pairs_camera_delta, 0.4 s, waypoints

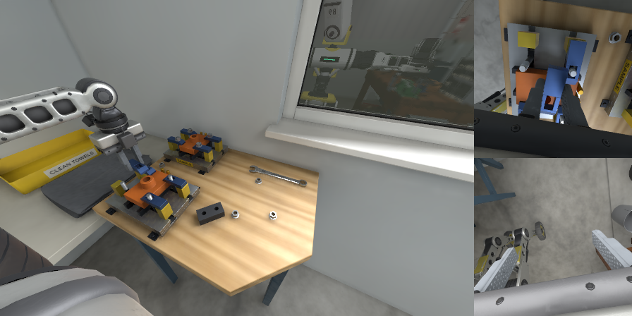R 477 234 106, 0 79 62, 87 31 -39, 110. L -318 17 489, 1 79 61, 52 -53 67, 26. Base. Camera 455, 0 -79 -61

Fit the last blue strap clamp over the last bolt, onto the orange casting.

R: position x=+0 y=+0 z=+0 | L: position x=-51 y=+22 z=-22 rotation rx=-0.3 ry=-5.1 rz=-3.4 grip=-10 | base forward=+0 left=+0 turn_left=+0.0
